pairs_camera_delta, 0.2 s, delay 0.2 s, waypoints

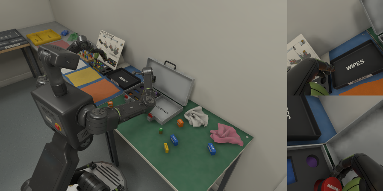R 38 -69 1487, 4 79 61, 18 -60 78, 37, tips 15 16 124, 24 69 125, 6 68 125, -10 43 56, -22 42 51. L -327 -254 1452, 2 79 62, -61 50 -61, 96, tips 15 12 123, 21 -106 124, 4 -106 125, -13 -107 122, -28 -104 102. Base. Camera 937, -2 -79 -62

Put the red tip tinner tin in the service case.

R: position x=+2 y=+7 z=+14 rotation rx=+0.5 ry=-0.8 rz=-0.5 grip=-14 thumb thumb_x=+0 thumb_y=+10 thumb_z=-1 index index_x=-1 index_y=-6 index_z=-1 middle middle_x=+0 middle_y=-5 middle_z=-2 ring ring_x=+0 ring_y=+0 ring_z=+0 little little_x=+1 little_y=+0 little_z=+0 | L: position x=+1 y=+0 z=+0 rotation rx=+0.1 ry=+0.0 rz=+0.0 | base forward=+1 left=+1 turn_left=+0.0
